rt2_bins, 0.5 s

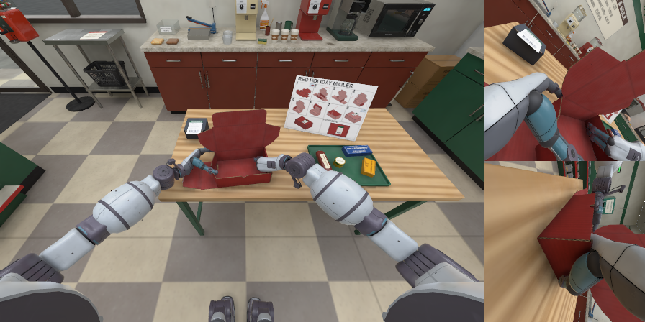R 677 -116 25, 77 -1 -64, -4 100 -5, 4, tips 20 44 152, 29 68 151, 7 68 155. L 653 123 67, 6 -98 -19, -99 -9 14, 119, tips 24 32 141, 30 -106 156, 5 -148 142. Base. Head 0 52. Camera 132 1 716, 62 0 -79, 0 -100 0

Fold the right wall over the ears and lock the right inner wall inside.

0 128 128 143 128 128 128 255 128 128 128 128 128 128 128 128 128 128 128 128 128 128 128 0 128 128 128 128 117 127 128 128 128 128 128 128 128 128
